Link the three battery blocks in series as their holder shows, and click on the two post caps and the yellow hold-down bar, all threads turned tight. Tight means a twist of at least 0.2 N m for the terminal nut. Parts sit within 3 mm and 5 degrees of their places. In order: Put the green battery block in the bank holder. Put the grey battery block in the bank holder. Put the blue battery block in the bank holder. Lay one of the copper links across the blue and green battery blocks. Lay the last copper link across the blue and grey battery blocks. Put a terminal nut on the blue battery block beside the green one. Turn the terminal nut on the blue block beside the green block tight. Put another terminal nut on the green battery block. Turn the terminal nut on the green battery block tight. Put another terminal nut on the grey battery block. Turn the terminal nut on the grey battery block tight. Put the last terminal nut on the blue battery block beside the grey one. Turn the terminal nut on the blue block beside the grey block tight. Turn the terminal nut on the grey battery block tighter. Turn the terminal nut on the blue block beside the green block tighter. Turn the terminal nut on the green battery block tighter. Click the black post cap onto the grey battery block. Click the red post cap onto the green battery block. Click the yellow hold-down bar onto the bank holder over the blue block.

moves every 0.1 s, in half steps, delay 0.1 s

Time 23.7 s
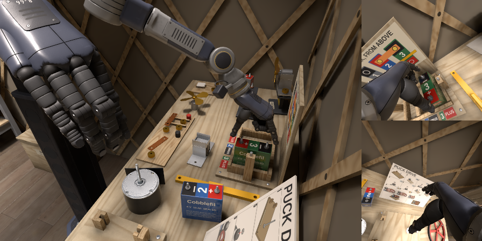C535 R471538311501600500578500438096t515488623i521606624m504606625r487607622l472604602e385525302 L548608382499600495407501537072t515512623i516394624m506456575r490460566l479461560e459517401

hold
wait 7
L500488519502496499500t500489501i499513502
L504480537502490499500t500484501i499518502
L508486565504480499500t500486501i500516501e502488499
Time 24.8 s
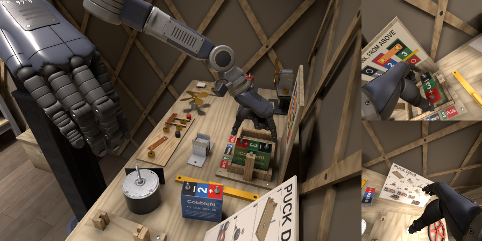C535 R471538311501600500578500438096t515488623i521606624m504606625r487607622l472604602e385525302 L549605385500600496406501533056t515502624i515406626m506457574r490460566l479461560e458516401

L509496594506472498500t500496501i500504501e504492501
L513498610506468500500t500479499i501519499m500500498r500500498l500499498e507498502
L513498612508466499500t500492500i500507500m500500499r500500499l500500499e514504504
L513502612508466499500t501476497i502522497m500500498r500500498l500500498e519508506
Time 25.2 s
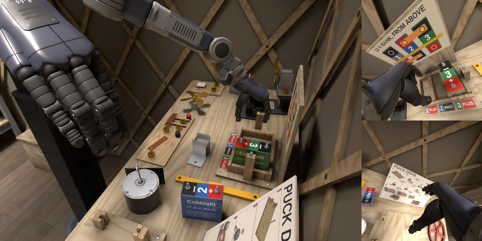C535 R471538311501600500578499438096t515488623i521606624m504606625r487607622l472604602e386525302 L552605407501600501401501510030t515485625i515423626m506457573r490460565l479461558e460515402

L515500611508466499500t500508500i500491500m500500501r500500501l500500501e522512507
L515500611509466501500e527518510
L514498609509466501500e525522510
L513500612507466502500e528528514
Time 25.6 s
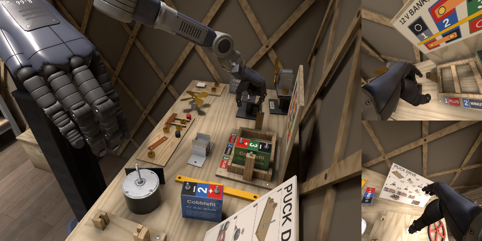C535 R471538311501600501578500438096t515488623i521606624m504606625r487607622l472604602e385525302 L556605431499600507401501484040t515491625i515415626m506457574r490460566l479461559e465518404

L513500612507466502500e536526517
L515500611508466504500i500499500e539534522
L516498609508466504500e541536526
L514500609508466504500e545534531
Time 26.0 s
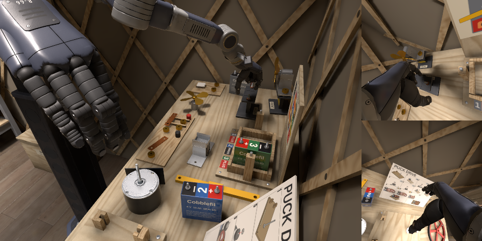C535 R471538311501600500578499438096t515488623i521606624m504606625r487607622l472604602e385525302 L559605456495599512409500459043t515493625i515414626m506457574r490460566l479461559e474524408

L513502612508466504500e549536538
L515500611506466504500e551534544
L515500611506468504500e554532551
L517500611506468504500e556528559
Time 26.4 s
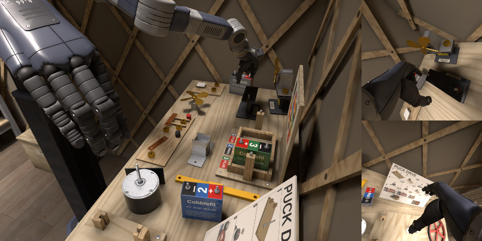C535 R471538311501600500578499438096t515488623i521606624m504606625r487607622l472604602e385525302 L563605480487598515423499437043t515493625i515414626m506457574r490460566l479461559e485531418

L516500609506466504500e557526567
L514500607506466504500e555524572
L514500601504470505500
L508510573503480503500
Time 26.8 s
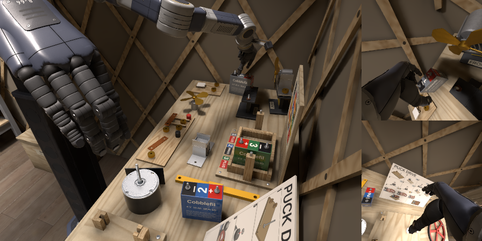C535 R471538311501600500578499438096t515488623i521606624m504606625r487607622l472604602e385525302 L567606503480597514441499419043t515493625i515414626m506457574r490460566l479461559e498535434

L504520541503488501500
L501514515
hold
hold
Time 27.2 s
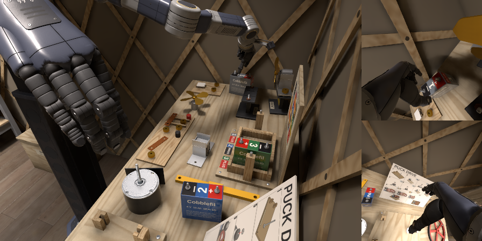C535 R471538311501600500578499438096t515488623i521606624m504606625r487607622l472604602e385525302 L567608509478597514446500416043t515493625i515414626m506457574r490460566l479461559e500538439

hold
hold
L499500503
L501500502
hold
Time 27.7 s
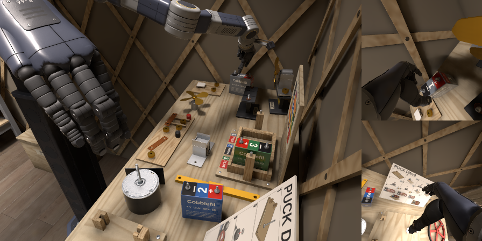C535 R471538311501600500578499438096t515488623i521606624m504606625r487607622l472604602e385525302 L567608509478597514445500416043t515493625i515414626m506457574r490460566l479461559e500538439

L498500501
hold
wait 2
L499512503
L499526503
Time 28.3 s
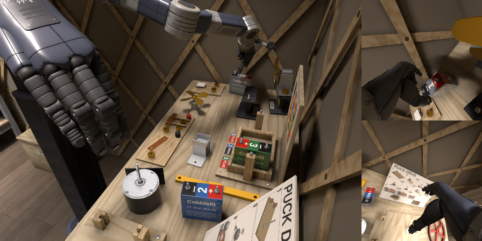C535 R471538311501600500578499438096t515488623i521606624m504606625r487607622l472604602e385525302 L567609508478597514445500416043t515493625i515414626m506457574r490460566l479461559e499539439

L496536501
L496538501
L496534501e501514515
L498528501
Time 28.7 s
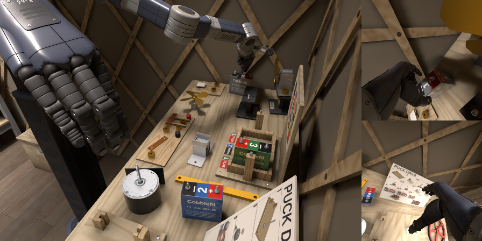C535 R471538311501600500578500438096t515488623i521606624m504606625r487607622l472604602e385525302 L567617509478597514445500416043t515493625i515414626m506457574r490460566l479461559e499543442

L498514501
L497504503
hold
hold
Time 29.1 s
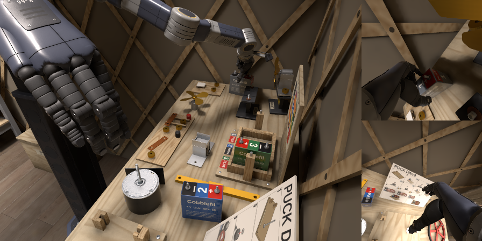C535 R471538311501600500578500438096t515488623i521606624m504606625r487607622l472604602e385525302 L567620509478597514445500416043t515493625i515414626m506457574r490460566l479461559e499544442

L498498501
hold
L498496501
L498496501
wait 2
Lt500497500i500503500
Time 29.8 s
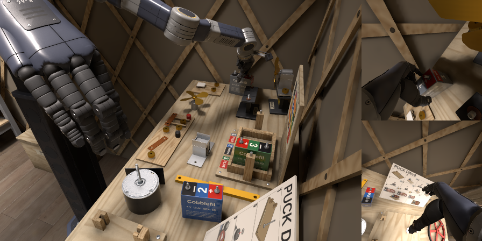C535 R471538311501600500578499438096t515488623i521606624m504606625r487607622l472604602e385525302 L567619508478597514445500416043t515493625i515414626m506457574r490460566l479461559e499544442

L498500501t500496500i500504500
hold
Lt500497500i500504500
Lt500497500i500504500
Lt500497500i500504500
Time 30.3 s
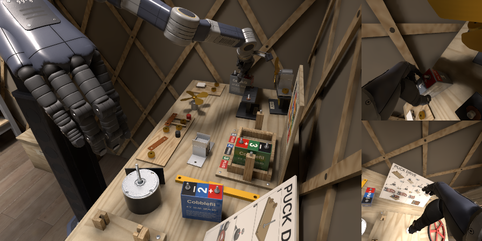C535 R471538311501600500578499438096t515488623i521606624m504606625r487607622l472604602e385525302 L567619508478597514445500416036t515489625i515419626m506457574r490460566l479461559e499544442

Lt500497500i500505500
Lt500496500i500505500
Lt500496500i500506500
Lt500496500i500501500
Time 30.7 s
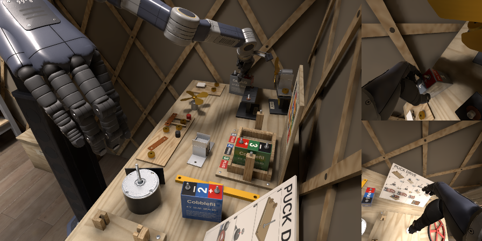C535 R471538311501600500578499438096t515488623i521606624m504606625r487607622l472604602e385525302 L567619508478597514445500416030t515485625i515424626m506457574r490460566l479461559e499544442

Lt500496500
Lt500495500
Lt501492498i501511498
Lt502475493i503529492m500500497r500500498l500500498
Lt504460485i506543482r500500497
Lt505456481i507546478m500500497r500500497l501500497
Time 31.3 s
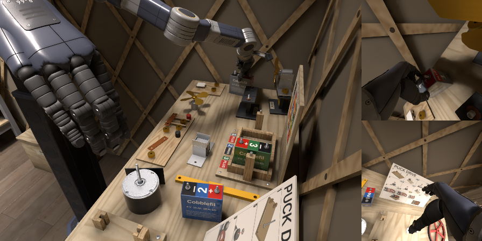C535 R471538311501600500578499438096t515488623i521606624m504606625r487607622l472604602e385525302 L567620508478597514445500416024t515480624i515426625m506457572r490460565l479461558e499544442

Lt505455481i507546478m500500497r500500497
Lm500500497r500500497l501499498
Lm500500497r500500497l500500498
Li507547478m500500497r500500497l500500498
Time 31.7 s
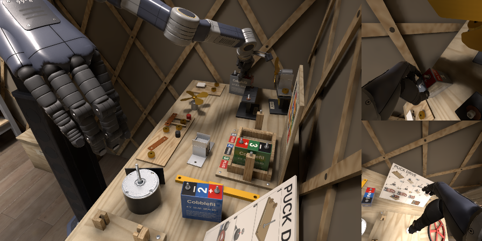C535 R471538311501600500578499438096t515488623i521606624m504606625r487607622l472604602e385525302 L567620508478597514446500416023t515478624i516426625m506457569r490460561l479460555e499544442

hold
L499494503m500500497r500499497l500499498
L499474503
L499448503
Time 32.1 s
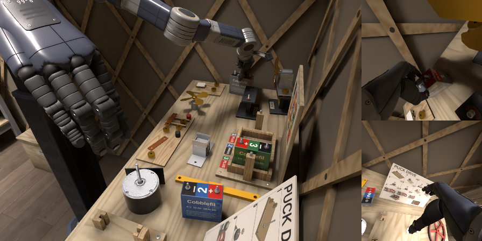C535 R471538311501600500578500438096t515488623i521606624m504606625r487607622l472604602e385525302 L567619508478597514446499416023t516479624i515426625m506456565r490459557l479460553e499544441

L501410502m500499498r499499499l500499498e509450476
L499378498e509434471
L496368489500508500500e503430467
L494380477500520500500r500498499e493434460
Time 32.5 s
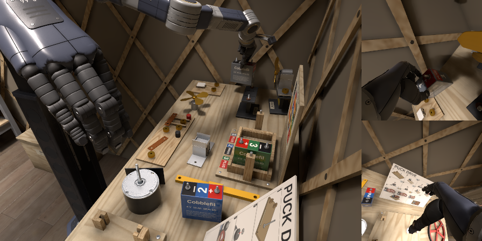C535 R471538311501600500578499438096t515488623i521606624m504606625r487607622l472604602e385525302 L568597508479597514443500418023t516478624i515425625m506456563r490458557l478459551e499531435

L495412460500534500500e482438453
L494442447500546500500e475438452
L492468439500550500500e472444457
L492482441502552499500e473448465
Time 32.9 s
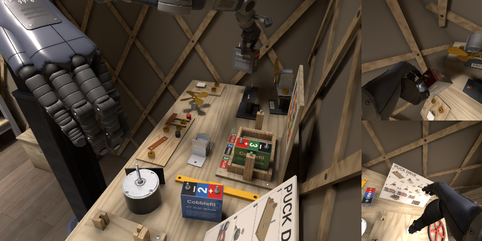C535 R471538311501600500578500438096t515488623i521606624m504606625r487607622l472604602e385525302 L567584497484597520421499439023t516478624i515426625m506455563r490457556l478459551e494518424

L492488441500552500500e477440476
L491490442500552500500e483434487
L491492442500552500500e489436498
L493490443499552498500e491436505
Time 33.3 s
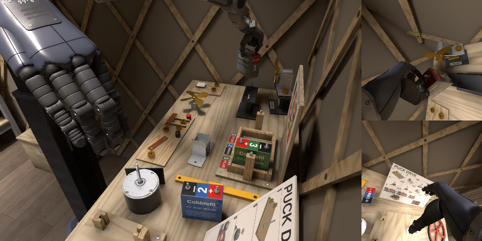C535 R471538311501600500578500438096t515488623i521606624m504606625r487607622l472604602e385525302 L565584484493597524403499474023t516478624i515426625m506455563r490457556l478459551e489504420

L493492443500552500500e494450508
L491492444500552500500t503457481m500499500e492470503
L491492442500552500500e493488498
L491492442499552498500e494500496
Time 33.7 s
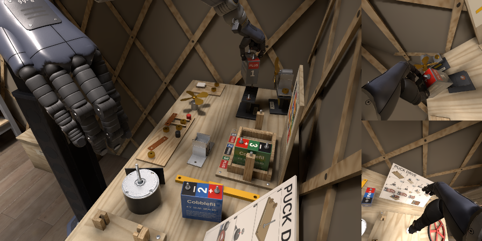C535 R471538311501600500578500438096t515488623i521606624m504606625r487607622l472604602e385525302 L564584471503597525401499513024t516478624i515426625m506455563r490457556l478459551e487496420

L493490443499552498500e497502497
L491492444500552500500e499506498
L491492444500552500500e500502500
L491492444499552498500e503502503
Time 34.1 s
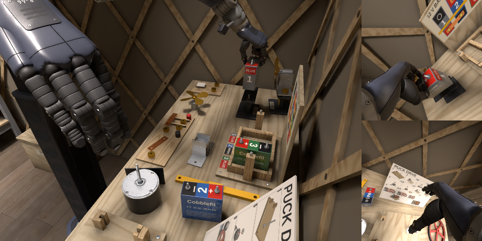C535 R471538311501600500578500438096t515488623i521606624m504606625r487607622l472604602e385525302 L564584458513597522414499551024t516478624i515425625m506455563r490457556l478459551e486497419

L491490444499552498500e506502506
L492492446500552500500e506502504
L492492446498550501500e509504507
L492492446498550501500e511506509
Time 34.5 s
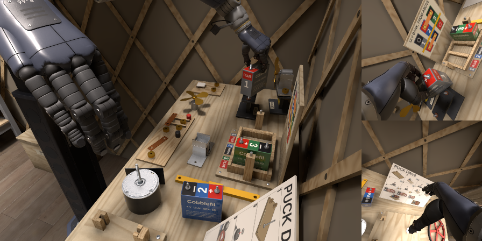C535 R471538311501600500578500438096t515488623i521606624m504606625r487607622l472604602e385525302 L563584445520597515441500580024t516478624i515425625m506455563r490457556l478459551e487498420

L492492446500552500500e511506509
L492492446499552498500t502457481e511508509
L490492446497550499500e511510509
L492490446498550501500e514512510
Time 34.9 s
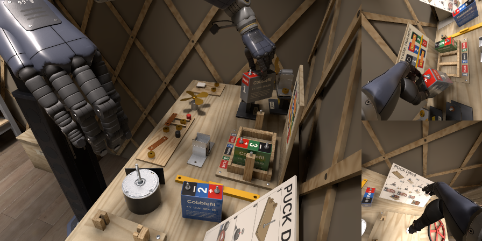C535 R471538311501600500578500438096t515488623i521606624m504606625r487607622l472604602e385525302 L562584433525597506477500597024t515478624i515425625m506455563r490457556l478459551e489500421

L492492446500550500500e517514511
L492498446500550500500e517518511
L492510448498550501500e520528514
L493526449497548499500e522540516
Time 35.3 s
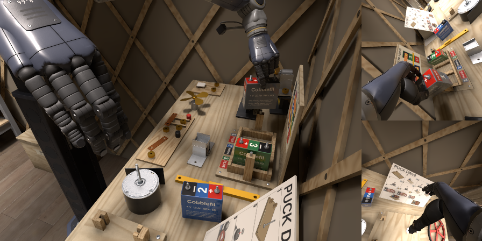C535 R471538311501600500578500438096t515488623i521606624m504606625r487607622l472604602e385525302 L561585420525597496516500599024t515478624i515425625m506455563r490457556l478459551e492504423

L495556460499540498500e523554517
L495576472500528500500e524564521
L496568489e517554519
L496546499497502499500e511536513
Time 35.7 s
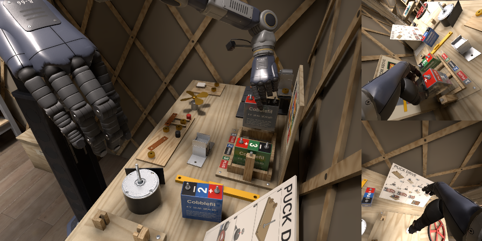C535 R471539311501600501578500438096t515488623i521606624m504606625r487607622l472604602e385525302 L560602412523597491537500593024t514478624i515425625m506455563r490457556l478459551e496516426

Re506502498 L497516503e508518510
L494498502e503506503
Le503496503
hold
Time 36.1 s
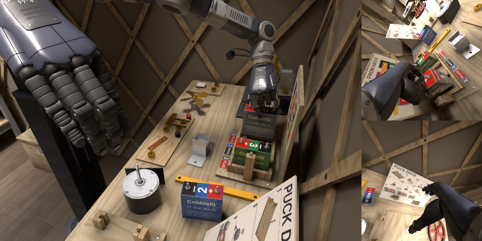C535 R471538311501600500578500438096t515488623i521606624m504606625r487607622l472604602e385525302 L560605412524597490537500593024t514478624i515425625m506455563r490457556l478459551e496518427

hold
hold
hold
hold
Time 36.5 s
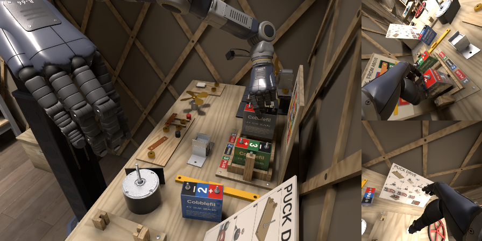C535 R471538311501600501578500438096t515488623i521606624m504606625r487607622l472604602e385525303 L560605412524597490537500593024t514478624i515425625m506455563r490457556l478459551e496518427

L495490504
hold
L497490503
hold
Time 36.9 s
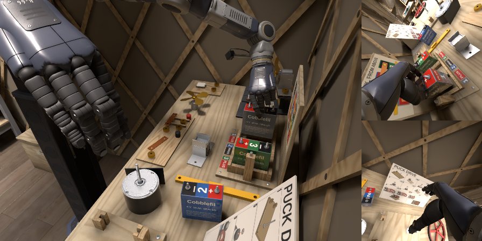C535 R471538311501600500578500438096t515488623i521606624m504606625r487607622l472604602e385525303 L560605413524597490537500593024t514478624i515425625m506455563r490457556l478459551e496518427

hold
L498500505
L498512505500498500500
L496518506
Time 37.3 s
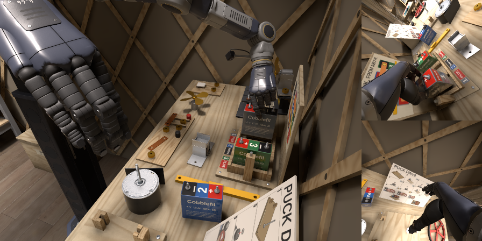C535 R471538311501600500578500438096t515488623i521606624m504606625r487607622l472604602e385525303 L560607413524597491536500593024t514478624i515425625m506455563r490457556l478459551e497520428

L497518503
L497520503
L497520503
L497518503
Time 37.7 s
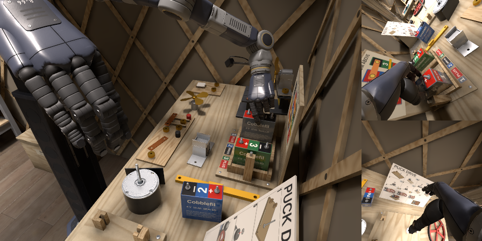C535 R471538311501600500578500438096t515488623i521606624m504606625r487607622l472604602e385525303 L561613413524597491536500593024t514478624i515425625m506455563r490457556l478459551e497524429

L497514503
L496504501
L497496503
hold
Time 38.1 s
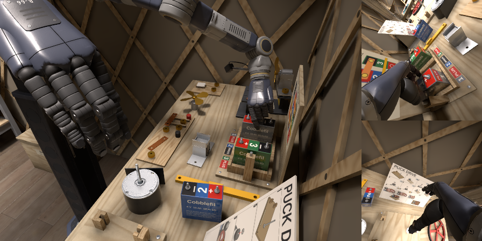C535 R471538311501600500578500438096t515488623i521606624m504606625r487607622l472604602e385525303 L560616413524597491536500593023t514478624i515425625m506455563r490457556l478459551e498527430

hold
L498498505t502477494i503527493
Lt500501500i500501500
L498498505t500501500i500498500
Lt500502500i500497500
Lt500504500i500497500
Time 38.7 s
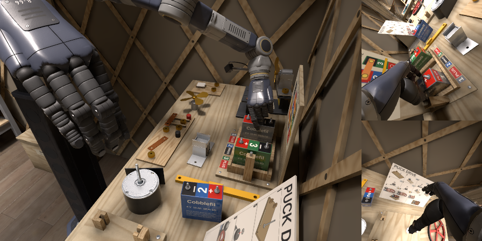C535 R471538311501600501578499438096t515488623i521606624m504606625r487607622l472604602e385525302 L560616413524597491536500593026t514479624i515422625m506455563r490457556l478459551e498527430

Lt500509500i500497500m500501503r500501502l500501501
Li500497500m500501506r500504504l501502505
Lt500509500i500499500r500501505l500501504
Lt500509500i500503500m500500506r500501503l500501503
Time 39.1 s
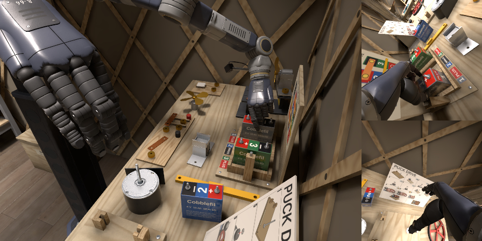C535 R471538310501600501578500438096t515488623i521606624m504606625r487607622l472604602e385525302 L560616412524597490536501593029t515480624i515419625m506456567r490459559l478460554e498527430

Lt500509500m500500505r500500502l500501504
Lm500501505r500500502l501501504
Lt500510501r500500502
L498492513r500500502
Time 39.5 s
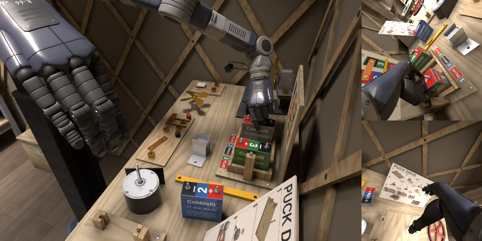C535 R471538310501600501578500438096t515488623i521606624m504606625r487607622l472604602e385525302 L560616412524597490536501593028t515481624i515422625m506456573r490459562l478461558e498527430

L496472514500498500500r500500502l500500501
L487454530497490503500t500510500r500500502e497460486
L469444551493478509500r500500502e491452480
L455446571489468510500t500506500e489456481
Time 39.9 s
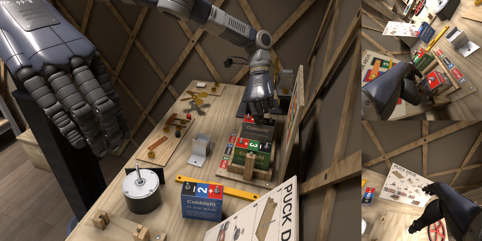C535 R471539311501600500578500438096t515488623i521606624m504606625r487607622l472604602e386525302 L559609416523597489531503595034t515488625i515422625m506457574r490459565l478461559e496519427

Re502498499 L445452580485464512500t500496500e495462491
L441460586481462513500t500493500
L441462586481460511500e504486505
L441464588481460511500e512492515
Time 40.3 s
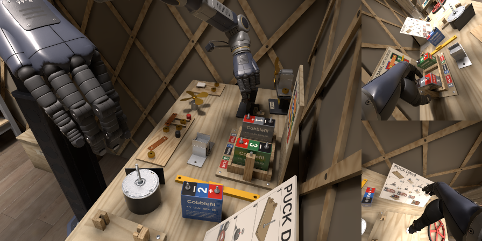C535 R471538311501600500578499438096t515488623i521606624m504606625r487607622l472604602e385525302 L547598433519597483502517599033t515486625i515422625m506457574r490459566l478461559e496512426

L441464588480460509500e521482529
L440464589479460505500e526482540
L439464587478462503500e530488551
L441464586478462503500e536486568
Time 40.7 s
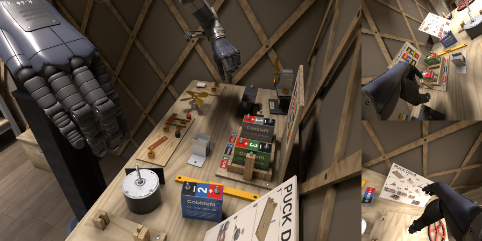C535 R471538311501600500578500438096t515488623i521606624m504606625r487607622l472604602e385526302 L534590452521594474471532590031t515485625i515422625m506457574r490459566l478461559e501508434

L441464586477464502500e540480579
L441464586478464499500e538490584
L442466583480464496500e532490599
L450470570484470497500e522472607
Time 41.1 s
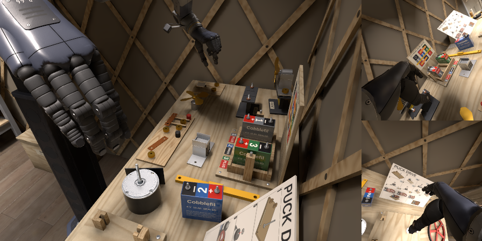C535 R471538311501600500578500438096t515488623i521606624m504606625r487607622l472604602e385525302 L522581470530589466448546572031t515485625i515422625m506457574r490459566l478461559e509505454

L464478548489480498500e510464596
L478488529493490498500e503474563
L489496512e500490525
hold
